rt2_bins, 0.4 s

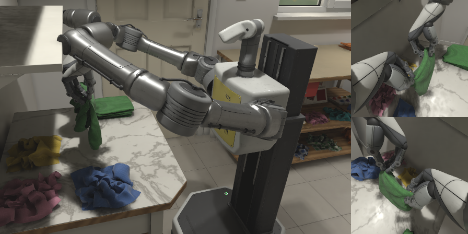R 629 -123 1002, -26 11 -96, 90 40 -19, 6, tips 17 41 134, 25 63 135, 6 64 135, -12 59 132. L 624 -9 1020, -24 -8 -97, -83 53 16, 0, tips 18 -46 132, 25 -60 135, 6 -59 134, -11 -56 132. Base. Camera 656 927 1457, -30 -82 -49, -95 31 5

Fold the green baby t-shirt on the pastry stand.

0 125 129 128 128 103 128 255 128 128 128 128 128 128 128 128 128 128 128 128 126 128 128 128 108 126 255 128 128 128 128 128 128 128 128 128 128 128 128 128 128 128
